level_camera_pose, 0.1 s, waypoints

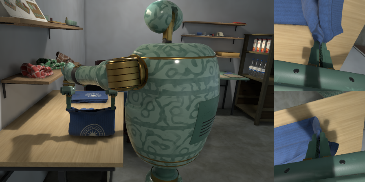R -120 417 1148, 0 98 -21, 6 -21 -98, 5. L -369 417 1126, 1 98 -20, 6 -20 -98, 4. Base. Camera 1397, 1 26 97, 100 -5 0
R470604537500598479506479402005 L408604532501598480506480402004 B500500500

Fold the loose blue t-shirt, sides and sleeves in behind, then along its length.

R470604537500598479505479402000 L408604532501598481506481402006 B525475501
